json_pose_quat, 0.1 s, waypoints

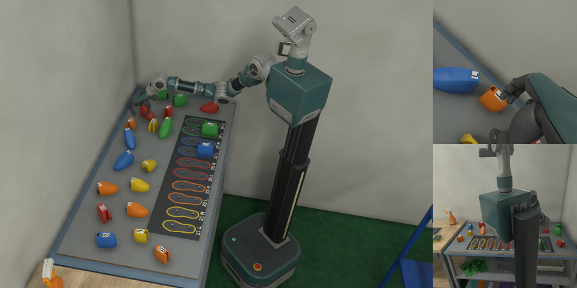R 421 -633 126, 0 1 -100, 82 -57 0, 51, tips 15 14 124, 23 79 126, 6 80 126, -10 40 66, -21 39 59. Base. Camera 1176 921 1519, -46 -57 -68, -81 58 7
{"arm": {"position": [0.421, -0.633, 0.126], "rotation": [0.003, -0.886, -0.463, -0.001], "gripper": 0.051, "thumb": [0.015, 0.014, 0.124], "index": [0.023, 0.079, 0.126], "middle": [0.006, 0.080, 0.126], "ring": [-0.010, 0.040, 0.066], "little": [-0.021, 0.039, 0.059]}, "base": [0.000, 0.000, 0.000]}

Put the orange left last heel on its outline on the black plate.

{"arm": {"position": [0.467, -0.669, 0.111], "rotation": [0.001, -0.933, -0.360, -0.002], "thumb": [0.015, 0.013, 0.124], "index": [0.023, 0.079, 0.125], "middle": [0.006, 0.079, 0.125]}}
